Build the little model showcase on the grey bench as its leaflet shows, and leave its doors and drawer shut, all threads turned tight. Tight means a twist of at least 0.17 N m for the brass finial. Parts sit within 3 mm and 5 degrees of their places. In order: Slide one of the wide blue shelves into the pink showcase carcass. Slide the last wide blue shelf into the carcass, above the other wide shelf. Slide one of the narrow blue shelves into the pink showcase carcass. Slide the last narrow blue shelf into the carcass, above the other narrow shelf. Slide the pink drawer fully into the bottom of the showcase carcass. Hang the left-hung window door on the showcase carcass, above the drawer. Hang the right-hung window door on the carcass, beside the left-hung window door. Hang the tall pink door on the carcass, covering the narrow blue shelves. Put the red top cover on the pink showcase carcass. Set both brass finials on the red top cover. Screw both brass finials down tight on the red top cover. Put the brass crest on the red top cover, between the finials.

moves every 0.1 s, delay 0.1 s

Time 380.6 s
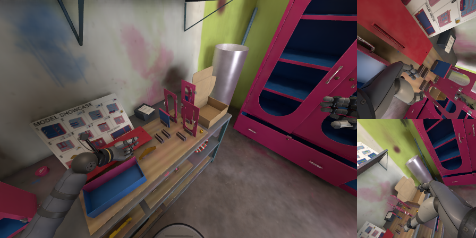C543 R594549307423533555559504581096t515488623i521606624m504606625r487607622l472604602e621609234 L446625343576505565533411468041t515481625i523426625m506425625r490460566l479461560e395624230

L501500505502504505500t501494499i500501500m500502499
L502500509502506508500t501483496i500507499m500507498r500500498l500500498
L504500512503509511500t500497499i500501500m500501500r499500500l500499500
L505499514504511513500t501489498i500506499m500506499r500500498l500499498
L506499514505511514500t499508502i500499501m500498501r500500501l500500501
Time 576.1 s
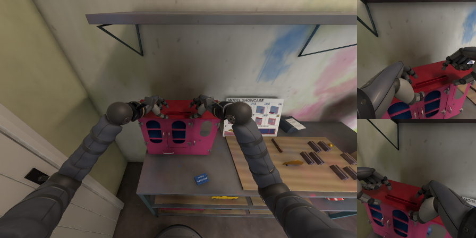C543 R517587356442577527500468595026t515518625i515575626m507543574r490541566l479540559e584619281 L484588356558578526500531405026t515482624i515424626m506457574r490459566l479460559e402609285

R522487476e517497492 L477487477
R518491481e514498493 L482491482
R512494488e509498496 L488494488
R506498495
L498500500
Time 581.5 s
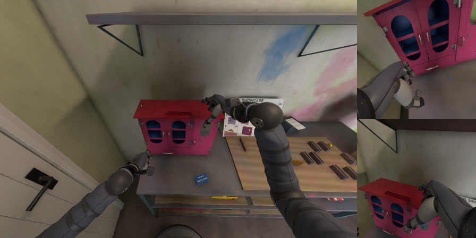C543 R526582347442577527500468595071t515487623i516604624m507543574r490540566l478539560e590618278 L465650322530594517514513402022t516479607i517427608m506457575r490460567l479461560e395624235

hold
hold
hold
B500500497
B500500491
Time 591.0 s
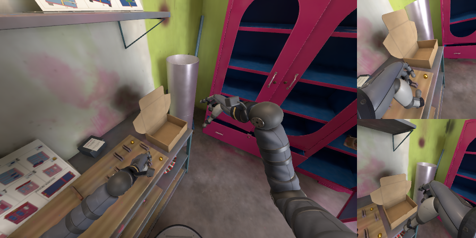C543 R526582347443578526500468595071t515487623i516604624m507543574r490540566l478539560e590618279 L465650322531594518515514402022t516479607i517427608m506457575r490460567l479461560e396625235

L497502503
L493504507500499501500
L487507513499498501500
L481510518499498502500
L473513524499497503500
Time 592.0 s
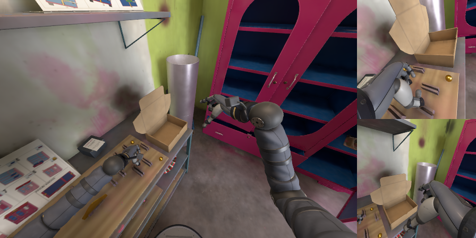C543 R526582347443578526500468595071t515487623i516604624m507543574r490540566l478539560e591618279 L442661342522596515521511403022t516479607i517427608m506457575r490460567l479461560e390620243

L465514535497499506500e496491526
L467513537496500506500
L470514539496500506500
L473514541496501506500
L477515541496501507500
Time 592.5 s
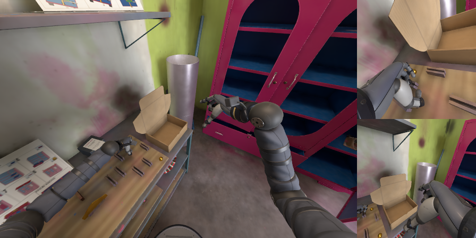C543 R526582347443578526500468595071t515487623i516604624m507543574r490540566l478539560e591618279 L424669362511599508520505402022t516479607i517427608m506457575r490460567l479461560e390616258

L480514541496501507500
L485513536497501506500
L490510529498501504500
L494508519498501503500
L496504512
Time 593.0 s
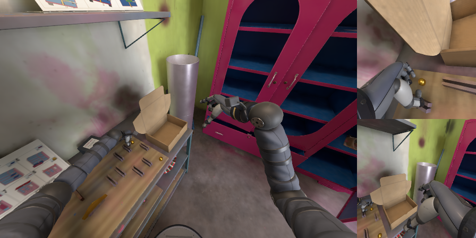C543 R526583347443578526500468595071t515487623i516604624m507543574r490540566l478539560e590618278 L414676381501600500517500401022t516479607i517427608m506457575r490460567l479461560e401613279

L498502506500500502500
hold
hold
L500500499
hold
hold
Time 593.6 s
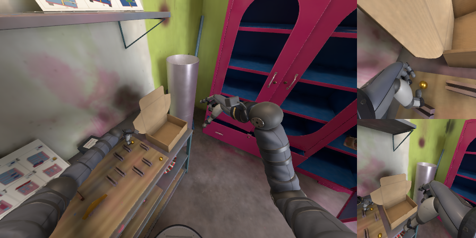C543 R526582347443578526500468595071t515487623i516604624m507543574r490540566l478539560e591618279 L414677383500600500517500401022t516479607i517427608m506457575r490460567l479461560e402613281

L499500500
hold
hold
L500500500
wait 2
L501503500
L501507500
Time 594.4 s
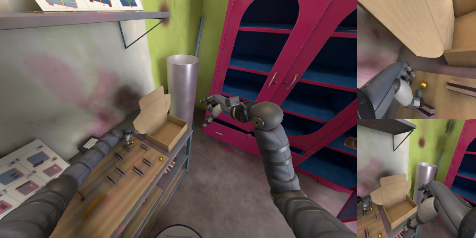C543 R526582347443578526500468595071t515487623i516604624m507543574r490540566l478539560e591618279 L414677383500600500517500402022t516479607i517427608m506457575r490460567l479461560e402613281

L501511500
L501515501500500499500
L501516501
L500515500
L500512499
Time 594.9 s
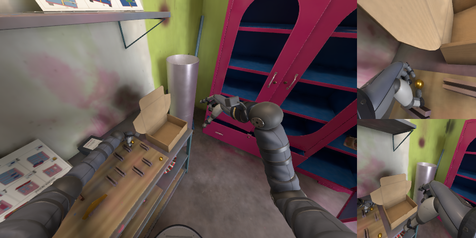C543 R526582347443578526500468595071t515487623i516604624m507543574r490540566l478539560e590618278 L414685383501600500517500402022t517479607i517427608m506457575r490460567l479461560e406615283

L499508499
hold
hold
Lt500496500i500504500
Lt500495500i500505500
L500500500i500505500
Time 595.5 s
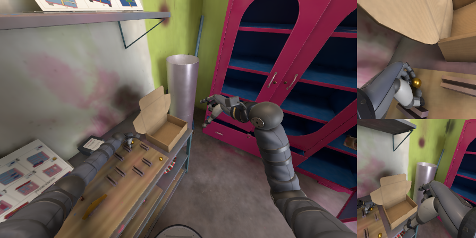C543 R526582347443578526500468595071t515487623i516604624m507543574r490540566l478539560e590618279 L414687383500600500517500402021t517478607i517428608m506457575r490460567l479461560e407615283

L501500500500500500500i500505500
Li501505500
Lt500499500i500505500
Lt500497500i500500499
Lt501496500i500498500
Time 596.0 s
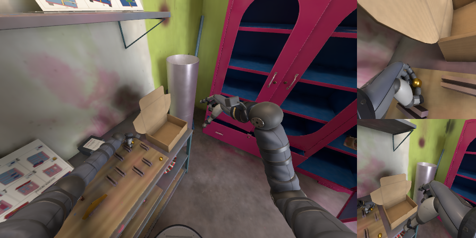C543 R526582347443578526500468595071t515487623i516604624m507543574r490540566l478539560e590618279 L414687383500600500517500402012t517473607i518436608m506457575r490460567l479461560e407615283

Lt500500499i500502499r500500499
Lt500498498i501507498m500500498r500500498l500500498
Lt500496497i502510496m500500497r500500497l501500497
Lt500493498m500500497r500500497
Lt501493498i501508497m500500497r500500497l501499497
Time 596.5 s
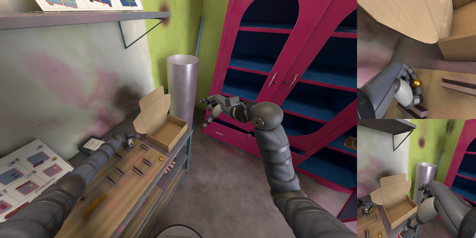C543 R526582347443578526500468595071t515487623i516604624m507543574r490540566l478539560e591618279 L414687383500600500517500402010t517472606i518437607m507456573r490460565l479461558e407615283

Lm500500497r500500497
Lm500500497r500500497l500500498
Lm500500497r500500497l500500498
hold
L500499500m500500497r500499497l500499498
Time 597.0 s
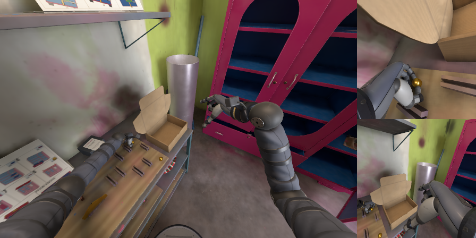C543 R526582347443578526500468595071t515487623i516604624m507543574r490540566l478539560e591618279 L414687383500600500517500402009t518471607i518437608m507456568r490460560l479460554e407615283

L500496500
L499493500t500494497m500500497l500499498
L499487500m500499498r499499498
L500482499
L502478495502498500500
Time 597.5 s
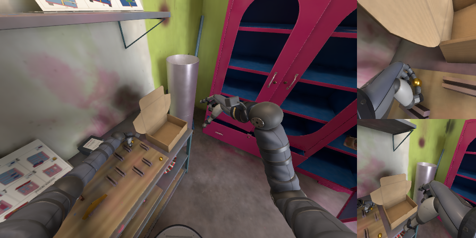C543 R526582347443578526500468595071t515487623i516604624m507543574r490540566l478539560e591618278 L414683383500600500517500402010t518471607i518437608m507456564r490459557l478459552e405614282

L502477490504497499500m500499499r500498499
L503477483507495498500
L504479478510493498500e481507468
L506481472512491498500e484509462
L507482469513490497500
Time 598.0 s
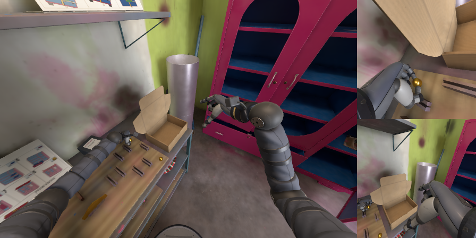C543 R526582347443578526500468595071t515487623i516604624m507543574r490540566l478539560e591618279 L415672377502599511525510404010t518471606i518437608m507455563r490457556l478459551e397616271

L508483468513489496500
L508483469514489497500
L508483469514489497500
L508483469514490497500
L507484469513490497500
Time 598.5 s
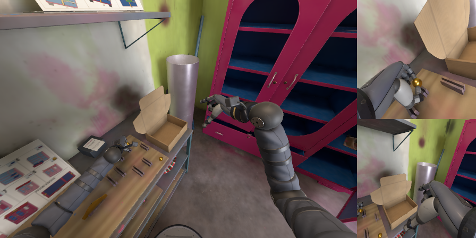C543 R526582347442578526500468595071t515487623i516604624m507543574r490540566l478539560e591618279 L419662361503593536545531416010t518471606i518437608m507455563r490457556l478459551e396624248

L507484468513489497500e517513461
L508484469514489497500e521512461
L508484469514489498500e526510461
L508484469514489498500e529508461
L508483469514489497500
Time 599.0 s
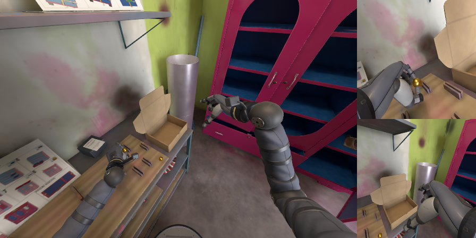C543 R526582347442578526500468595071t515487623i516604624m507543574r490540566l478539560e591618279 L423651343497579561563549440010t518471606i518437608m507455563r490457556l478459551e409631222

L508483469514490497500
L508484470514490498500
L507486474512491498500e525500473
L506488478510492498500e519498480
L504492484508494499500
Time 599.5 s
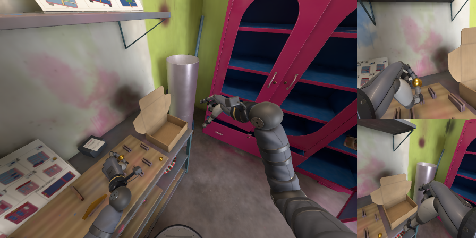C543 R526582347443578526500468595071t515487623i516604624m507543574r490540566l478539560e590618279 L427642328488562577575557466010t518471606i518437608m507455563r490457556l478459551e423631206

L503495490505496499500
L501498496
hold
L500500500
hold
R500501500t500504501i499496501 Lt499494497i502509496
